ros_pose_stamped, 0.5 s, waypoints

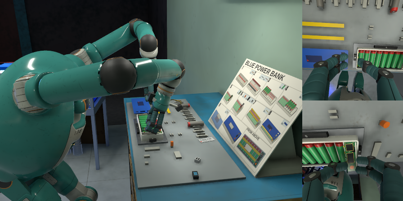R 428 -116 53, -39 -8 -92, 21 -98 -1, 16, tips 0 -19 130, 12 16 132, -12 13 130. L 418 98 99, 0 0 -100, 19 -98 1, 22, tips 0 20 145, 12 -19 147, -12 -19 147. Base. Camera 512 -1047 481, -7 94 -32, 100 7 -2
right_pose: {position: {x: 0.4275, y: -0.1156, z: 0.0535}, orientation: {x: 0.974, y: 0.104, z: -0.203, w: 0.017}}
right_gripper: {position: 0.0163}
right_thumb: {thumb_x: 0.0000, thumb_y: -0.0189, thumb_z: 0.1299}
right_index: {index_x: 0.0115, index_y: 0.0158, index_z: 0.1316}
right_middle: {middle_x: -0.0115, middle_y: 0.0132, middle_z: 0.1301}
left_pose: {position: {x: 0.4185, y: 0.0975, z: 0.0985}, orientation: {x: 0.995, y: 0.097, z: 0.001, w: 0.002}}
left_gripper: {position: 0.0224}
left_thumb: {thumb_x: 0.0000, thumb_y: 0.0205, thumb_z: 0.1455}
left_index: {index_x: 0.0115, index_y: -0.0191, index_z: 0.1468}
left_middle: {middle_x: -0.0115, middle_y: -0.0191, middle_z: 0.1467}
base: {forward: 0.0000, left: 0.0000, turn_left: 0.000}

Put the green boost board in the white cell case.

right_pose: {position: {x: 0.4276, y: -0.1156, z: 0.0472}, orientation: {x: 0.974, y: 0.104, z: -0.202, w: 0.017}}
right_gripper: {position: 0.0000}
right_thumb: {thumb_x: 0.0000, thumb_y: -0.0142, thumb_z: 0.1278}
right_index: {index_x: 0.0115, index_y: 0.0108, index_z: 0.1292}
right_middle: {middle_x: -0.0115, middle_y: 0.0109, middle_z: 0.1290}
left_pose: {position: {x: 0.4185, y: 0.0976, z: 0.0985}, orientation: {x: 0.995, y: 0.097, z: 0.001, w: 0.003}}
left_gripper: {position: 0.0221}
left_thumb: {thumb_x: 0.0000, thumb_y: 0.0199, thumb_z: 0.1454}
left_index: {index_x: 0.0115, index_y: -0.0185, index_z: 0.1467}
left_middle: {middle_x: -0.0115, middle_y: -0.0185, middle_z: 0.1467}
base: {forward: 0.0000, left: 0.0002, turn_left: 0.000}
